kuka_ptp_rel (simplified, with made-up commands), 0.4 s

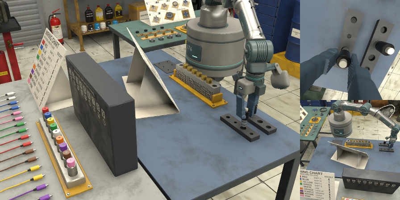R joints -63 74 39 0 68 -27, 380 678 82, -1 -1 -100, -100 0 1, 27. Torso joints 305. Base. Camera 1175 1394 726, -40 -77 -50, -88 47 -2

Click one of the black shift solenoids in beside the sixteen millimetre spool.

PTP_REL {A1 0.89, A2 -9.34, A3 17.86, A4 0.00, A5 -8.55, A6 -0.89}
GRIP(0.3)
